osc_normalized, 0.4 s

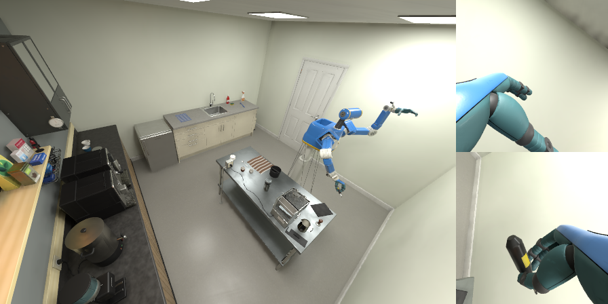R 469 -330 1117, 44 -26 -86, 71 69 15, 15, tips 16 29 124, 22 61 125, 5 58 125. L 457 306 1857, 42 -90 -14, -88 -36 -32, 96, tips 15 12 123, 21 -106 124, 4 -106 125. Base. Camera 548 -1975 2400, -61 48 -63, 58 81 6

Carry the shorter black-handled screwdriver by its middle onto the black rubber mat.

[0.000, 0.000, 0.000, 0.000, 0.000, 0.000, 0.99, 0.000, 0.000, 0.000, 0.000, 0.000, 0.000, 0.000, 0.000, 0.000, 0.000, 0.000, 0.000, 0.000, 0.000, 0.000, -1.00, 0.000, 0.000, 0.000, 0.000, 0.000, 0.000, 0.000, 0.000, 0.000, 0.087, 0.000, 0.000]
